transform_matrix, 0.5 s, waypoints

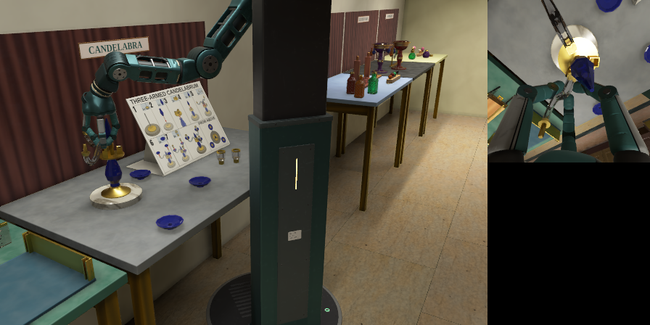R 25 546 208, 6 1 -100, -49 -87 -4, 15, tips 0 -17 152, 13 7 151, -13 8 151. Base. Camera -1264 518 587, 89 -29 -35, -31 -95 -2
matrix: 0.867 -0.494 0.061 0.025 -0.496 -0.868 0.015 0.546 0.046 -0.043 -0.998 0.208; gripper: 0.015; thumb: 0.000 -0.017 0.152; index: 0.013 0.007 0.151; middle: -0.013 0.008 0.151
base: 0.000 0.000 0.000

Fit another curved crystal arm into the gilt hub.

matrix: 0.868 -0.494 0.060 0.025 -0.495 -0.869 0.016 0.546 0.044 -0.044 -0.998 0.215; gripper: 0.023; thumb: 0.000 -0.021 0.151; index: 0.017 0.009 0.151; middle: -0.017 0.010 0.151
